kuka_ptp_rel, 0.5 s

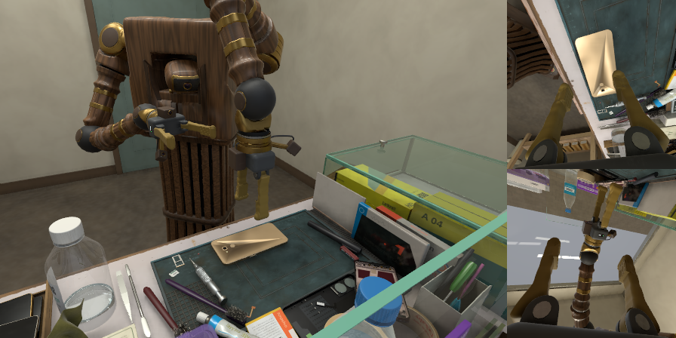R joints 24 16 115 125 -4 33 31, 351 147 196, 50 86 0, -86 50 0, 95. L joints 130 -12 -22 112 52 -31 81, 423 308 95, 0 0 -100, 71 70 0, 67. Torso joints 361. Camera 896 417 397, -88 -20 -42, -24 97 4

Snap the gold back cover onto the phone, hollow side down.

R: PTP_REL {A1 0.07, A2 0.03, A3 0.03, A4 0.02, A5 0.09, A6 0.01, A7 0.03}
L: PTP_REL {A1 6.23, A2 1.05, A3 1.66, A4 3.36, A5 -6.85, A6 0.12, A7 4.75}
L: GRIP(94.9)
